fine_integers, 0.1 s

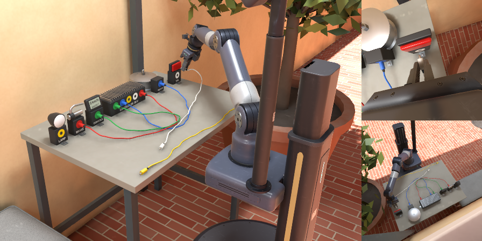R 654 -388 97, 41 0 -91, 1 -100 0, 13. Base. Camera -562 1315 886, 52 -72 -46, -81 -59 1
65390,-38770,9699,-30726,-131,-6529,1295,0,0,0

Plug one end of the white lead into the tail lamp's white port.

65544,-38871,8709,-30729,-123,-6524,0,2,-4,3
